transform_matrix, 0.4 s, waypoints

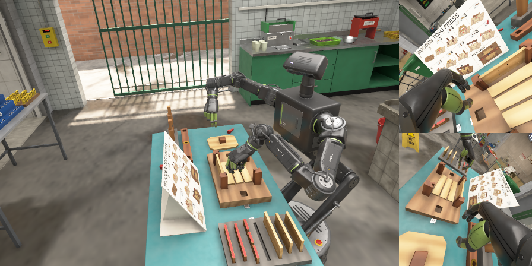R 401 -271 197, 1 0 -100, 50 87 0, 46, tips 15 16 124, 24 77 125, 6 77 125, -10 40 66, -21 39 59. L 472 119 154, 3 -2 -100, -97 25 -3, 20, tips 15 -29 124, 23 -64 126, 6 -64 126, -10 -40 66, -21 -39 60. Base. Camera 938 972 903, -29 -82 -49, -93 36 -6
right matrix: -0.868 0.497 0.007 0.401 0.497 0.868 -0.001 -0.271 -0.006 0.003 -1.000 0.197; gripper: 0.046; thumb: 0.015 0.016 0.124; index: 0.024 0.077 0.125; middle: 0.006 0.077 0.125; ring: -0.010 0.040 0.066; little: -0.021 0.039 0.059
left matrix: -0.245 -0.969 0.027 0.472 -0.969 0.245 -0.017 0.119 0.010 -0.030 -0.999 0.154; gripper: 0.020; thumb: 0.015 -0.029 0.124; index: 0.023 -0.064 0.126; middle: 0.006 -0.064 0.126; ring: -0.010 -0.040 0.066; little: -0.021 -0.039 0.060
base: 0.000 0.000 0.000

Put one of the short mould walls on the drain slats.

right matrix: -0.868 0.497 0.007 0.401 0.497 0.868 -0.002 -0.271 -0.007 0.002 -1.000 0.198; ring: -0.010 0.040 0.067
left matrix: -0.245 -0.969 0.008 0.450 -0.969 0.245 -0.009 0.263 0.007 -0.010 -1.000 0.154; ring: -0.010 -0.040 0.065
